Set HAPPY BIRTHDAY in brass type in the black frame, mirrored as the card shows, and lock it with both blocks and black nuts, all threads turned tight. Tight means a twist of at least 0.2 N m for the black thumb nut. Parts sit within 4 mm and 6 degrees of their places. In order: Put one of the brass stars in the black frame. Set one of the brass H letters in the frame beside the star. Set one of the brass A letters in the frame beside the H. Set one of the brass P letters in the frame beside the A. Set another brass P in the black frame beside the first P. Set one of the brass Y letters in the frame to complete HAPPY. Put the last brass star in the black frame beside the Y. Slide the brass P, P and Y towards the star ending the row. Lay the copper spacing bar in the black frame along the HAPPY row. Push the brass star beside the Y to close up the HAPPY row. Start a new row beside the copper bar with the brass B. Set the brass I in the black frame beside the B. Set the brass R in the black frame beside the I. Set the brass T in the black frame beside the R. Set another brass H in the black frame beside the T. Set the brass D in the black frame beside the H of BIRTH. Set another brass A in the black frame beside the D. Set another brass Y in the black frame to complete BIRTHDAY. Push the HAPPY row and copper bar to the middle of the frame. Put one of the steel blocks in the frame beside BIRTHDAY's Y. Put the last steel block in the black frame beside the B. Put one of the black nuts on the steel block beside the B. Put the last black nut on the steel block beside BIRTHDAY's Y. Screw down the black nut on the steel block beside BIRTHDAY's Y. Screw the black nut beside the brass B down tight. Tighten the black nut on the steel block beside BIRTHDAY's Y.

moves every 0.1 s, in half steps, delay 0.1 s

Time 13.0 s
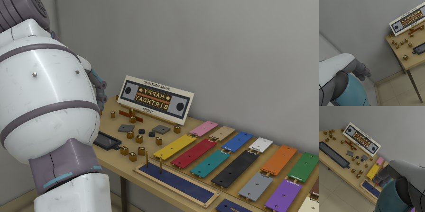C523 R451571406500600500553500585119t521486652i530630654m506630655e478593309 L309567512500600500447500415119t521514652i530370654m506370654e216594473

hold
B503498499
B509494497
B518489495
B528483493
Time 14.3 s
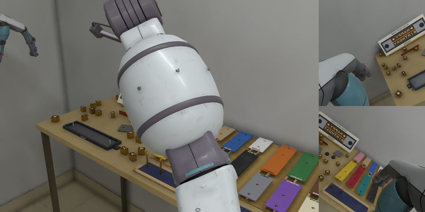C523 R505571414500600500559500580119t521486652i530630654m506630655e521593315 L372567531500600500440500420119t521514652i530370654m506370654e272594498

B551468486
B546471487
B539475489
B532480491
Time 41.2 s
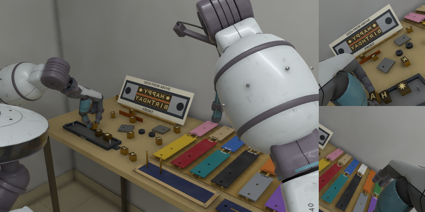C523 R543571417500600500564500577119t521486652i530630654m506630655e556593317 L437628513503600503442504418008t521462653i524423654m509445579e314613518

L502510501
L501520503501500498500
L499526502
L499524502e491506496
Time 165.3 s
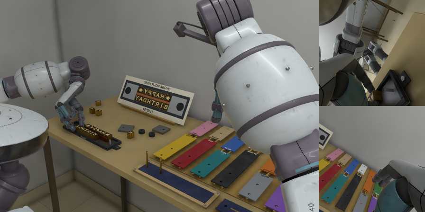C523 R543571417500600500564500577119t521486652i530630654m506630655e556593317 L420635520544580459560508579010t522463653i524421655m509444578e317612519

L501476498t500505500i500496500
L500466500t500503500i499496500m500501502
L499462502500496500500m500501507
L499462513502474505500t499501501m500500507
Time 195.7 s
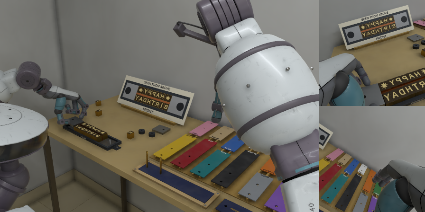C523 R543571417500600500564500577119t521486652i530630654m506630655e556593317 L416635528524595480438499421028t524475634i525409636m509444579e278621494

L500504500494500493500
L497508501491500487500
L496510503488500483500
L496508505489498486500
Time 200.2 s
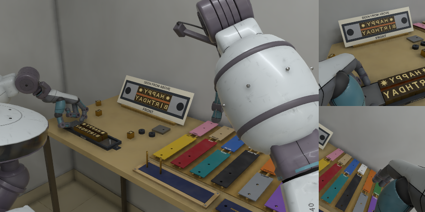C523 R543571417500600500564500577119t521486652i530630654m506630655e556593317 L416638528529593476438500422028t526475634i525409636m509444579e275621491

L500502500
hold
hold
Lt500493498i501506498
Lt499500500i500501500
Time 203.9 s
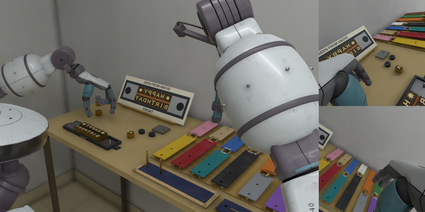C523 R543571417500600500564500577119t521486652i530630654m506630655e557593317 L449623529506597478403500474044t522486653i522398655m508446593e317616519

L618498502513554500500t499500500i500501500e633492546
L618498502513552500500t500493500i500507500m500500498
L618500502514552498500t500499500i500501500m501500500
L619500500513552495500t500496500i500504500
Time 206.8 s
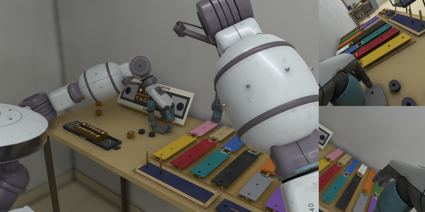C523 R543571417500600500564500577119t521486652i530630654m506630655e557593317 L503638525501600499420502560034t521480653i522405655m508446593e380621527

Lt500497499i500504499m500500498
Li500504499m500501496
Lt500495499i500505499
Lt501495500m500500496
Lm500500496
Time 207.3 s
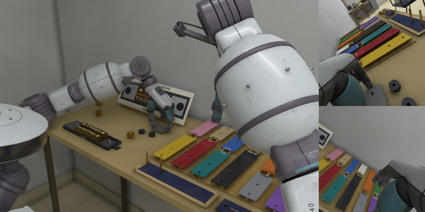C523 R543571417500600500564500577119t521486652i530630654m506630655e557593317 L503638525501600499420502560032t521479653i522408654m508446589e380621527

Lm500500496
L502502501m500500497
Lm500499498
L500502500
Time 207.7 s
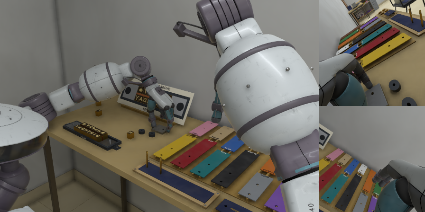C523 R543571417500600500564500577119t521486652i530630654m506630655e557593317 L503638525501600499420502560032t521479653i522408654m508446584e380621527

L490502507
L478502514
L470502517
L467502518
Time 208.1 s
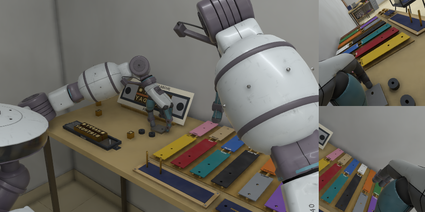C523 R543571416500600500564500577119t521486652i530630654m506630655e557593317 L500638526501600499420502560032t522478653i522407654m508445583e377622527

L469504519
L469502519
L469502519
L469504519
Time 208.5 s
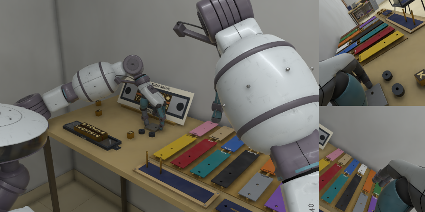C523 R543571416500600500564500577119t521486652i530630654m506630655e557593317 L495638530502600499420502560031t522478653i522407654m508445583e373623528

L469504519
L470504517
L469504519
L472504518
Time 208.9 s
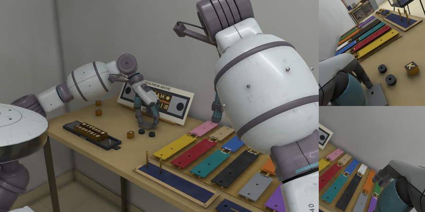C523 R543571416500600500564500577119t521486652i530630654m506630655e557593317 L487638534501600499420502560031t522477653i521406654m508445583e367624528

L481504513
Lt499498500i501506500
hold
hold
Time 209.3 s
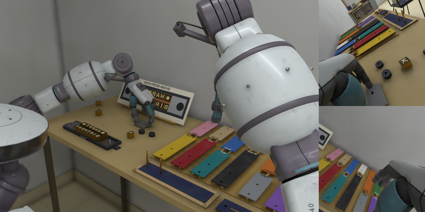C523 R543571416500600500564500577119t521486652i530630654m506630655e557593317 L484638536501600499420502560031t522477653i521406654m508445583e365625528

L500500500
hold
hold
hold
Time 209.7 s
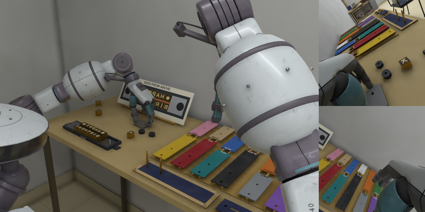C523 R543571417500600500564500577119t521486652i530630654m506630655e557593317 L484637536501600499420502560032t521479653i522408655m508445583e365625528

L500502500t500495499
Lt500498500i500502500
L500504500501500498500t501500500i500499500
L500504500502500496500t500501500
Lt500501500i500499500
L500502500t500502500i500499500
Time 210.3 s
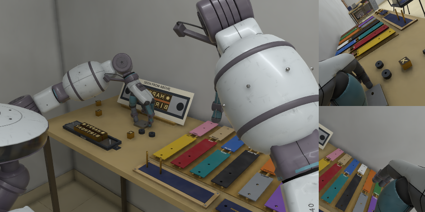C523 R543571416500600500564500577119t521486652i530630654m506630655e557593317 L484637536503600500420502560033t521480653i522406655m508445583e364625528

L500500500t500503500i500498500
L502488501t500506500i500494500m500500501
L502474501497500501500t501506500i500495500m500500505
L500460500t501502500m500500507
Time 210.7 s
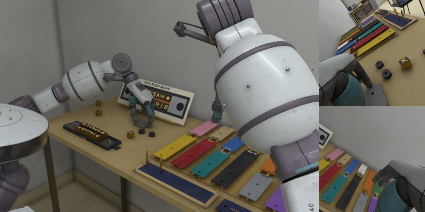C523 R543571417500600500564500577119t521486652i530630654m506630655e557593317 L484636536503600500420503560040t521484653i522402655m508445584e365624528

L500456500499500502500t501499500m500500506
L500472500t500498500m500500504
L500492500
Lm500500502
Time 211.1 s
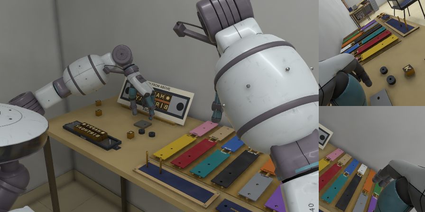C523 R543571416500600500564500577119t521486652i530630654m506630655e557593317 L484629536502600499420502560040t522484653i522401655m508446592e367621528

L500500500
hold
Lt500503501i500496501
Lt500512502i499486501
Lt500520501i500481500
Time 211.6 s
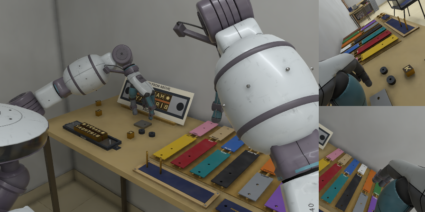C523 R543571417500600500564500577119t521486652i530630654m506630655e557593317 L484629536502600499420502560044t521486654i522397656m508446593e367621528

Lt500522499i500477497
Lt500518497
Li500492498
hold
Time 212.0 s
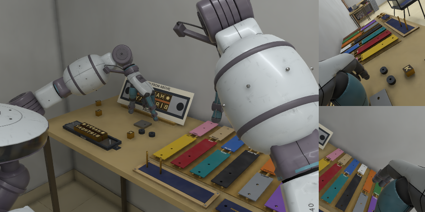C523 R543571417500600500564500577119t521486652i530630654m506630655e557593317 L484629536502600499420502560082t521511653i521372653m508446593e367621528

hold
L499494502496482503500t500494501i500501500
L498488504490460507500t500491501i500504501e476484500
L497482507483440508500t500489501i500507502e459480498
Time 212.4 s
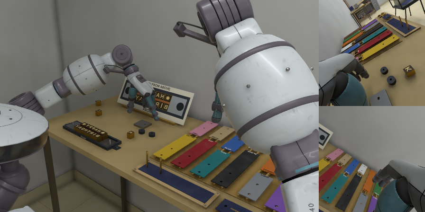C523 R543571417500600500564500577119t521486652i530630654m506630655e557593317 L484628537500600497415502552081t521510653i521372653m508446593e365620528

L494480508480424506500t500490500i500509501e448482498
L492480507479418503500t500489500i500511501e440486496
L490480507478416501500t500489500i500510500e436488495
L490484507475416497500t500490500i500510500e437486493
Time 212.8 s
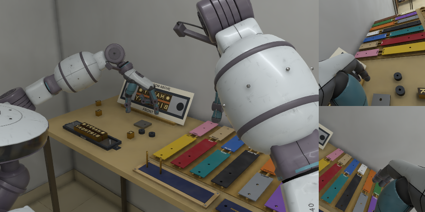C523 R543571417500600500564500577119t521486652i530630654m506630655e557593317 L483624537500599484400501506063t522498653i521383655m508446593e357617528

L490488507477416493500t500491495i500510499
L489492506479416488500t501489487i500510493
L488500503482420487500t502491486i502510488
L490520502485436489500i501505492
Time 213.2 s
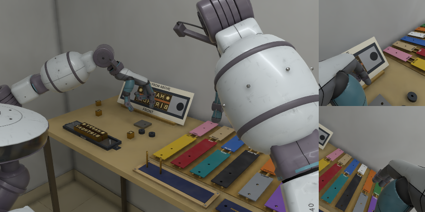C523 R543571416500600500564500577119t521486652i530630654m506630655e557593317 L482621538522593471420500440038t522481644i522400650m508446593e341615526

L494544499491456491500i501504492e466508493
L497556501496476494500t498500499i500500497
L498552499t500500499i501501497
L498534499
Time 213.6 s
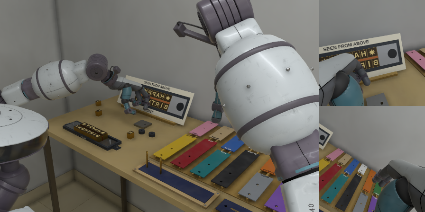C523 R543571417500600500564500577119t521486652i530630654m506630655e557593317 L481630539535590474440500420033t523478638i523404641m508446593e335618525

Li500501499
hold
hold
L516514490
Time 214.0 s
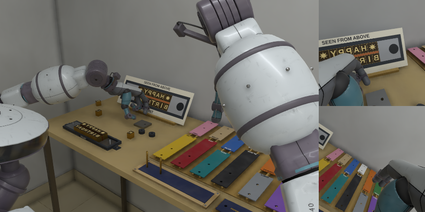C523 R543571417500600500564500577119t521486652i530630654m506630655e557593317 L481633539535590474440500420032t524478637i523405640m508446593e334619525

L528526482497502501500
L522534486
L508532497
L500524500
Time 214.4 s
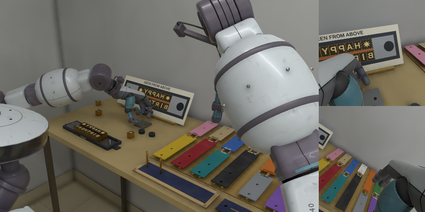C523 R543571417500600500564500577119t521486652i530630654m506630655e557593317 L485638536534590472439498420032t524478637i523405640m508446593e337621526

L498516499
L498510499
L500504500
Le498494499
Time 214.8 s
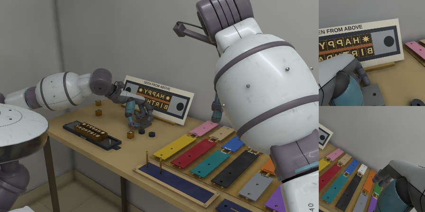C523 R543571416500600500564500577119t521486652i530630654m506630655e557593317 L485641536534590472439499420033t524478637i523405640m508446593e337622525

hold
hold
hold
hold
Lt500497496i501503496
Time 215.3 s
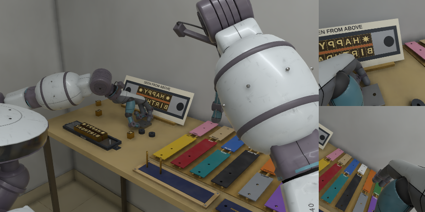C523 R543571417500600500564500577119t521486652i530630654m506630655e557593317 L485641536534590472439499420032t524478637i523405639m508446593e337621525

L500500500t500496496i501505496
hold
Lt500500502i500500501
Lt500498502i500502500m500500497
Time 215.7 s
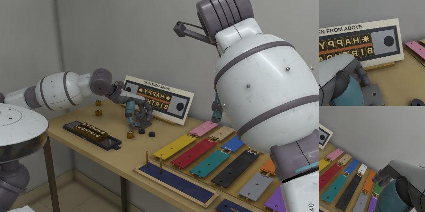C523 R543571417500600500564500577119t521486652i530630654m506630655e557593317 L485641536534590472439498420028t524475635i524409636m508446593e337621525

Lt500498500m500501496
Lm500500496
Li500502499m500500497
L500500500
Lt500497499m500500498
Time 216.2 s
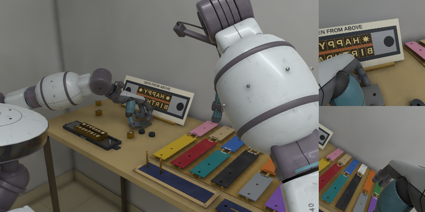C523 R543571417500600500564500577119t521486652i530630654m506630655e557593317 L485641536534590472439498420028t524475635i524409636m508446588e337621525

Lt501495497i501505498
Lt501494497m500500498
Li501506498m500500498
Lt500492498i501508498m500500498
Lt500491497i501509497m500500498
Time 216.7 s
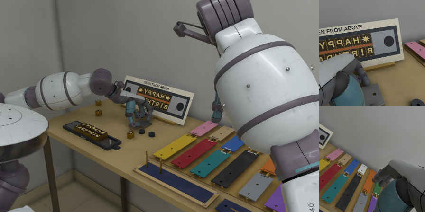C523 R543571417500600500564500577119t521486652i530630654m506630655e557593317 L485641536534590472439498420028t524475634i525409636m508446584e337621525

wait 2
L500496500t501489497i502511497m500499498
L500492500
L500486500
L500484500t501488496i502512496m500500498
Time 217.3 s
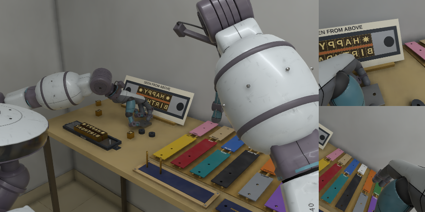C523 R543571417500600500564500577119t521486652i530630654m506630655e557593317 L485640536534590472439498420028t524475634i525409636m509445582e337621525

L501482498
L500484500
L500488500
Lt501487496i501513495m500499499
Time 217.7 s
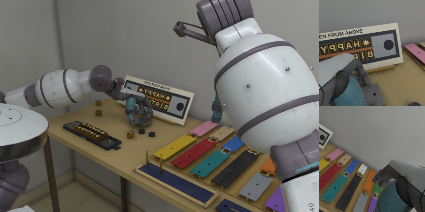C523 R543571417500600500564500577119t521486652i530630654m506630655e557593317 L485637536534590472439498420028t524475634i525409636m509445580e337620526

hold
hold
L500484500
L500470500
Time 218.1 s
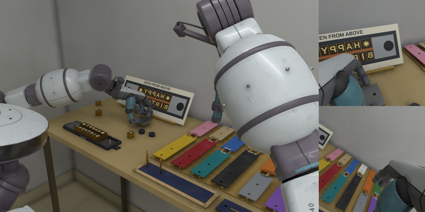C523 R543571417500600500564500577119t521486652i530630654m506630655e557593317 L485637536534590472439498420028t524475634i524409636m509444579e338620526

L500458500
L497454496e504478500
L483452479e493476497
L469452457e475478493
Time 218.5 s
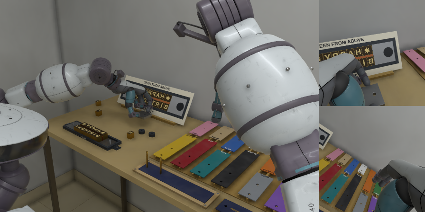C523 R543571417500600500564500577119t521486652i530630654m506630655e557593317 L485629536534590472439498420028t524475634i524409636m509444579e339617526

L452464432e461484489
L439476412499502502500e449492485
L433488407e442494482
L433492407499502502500e443492480
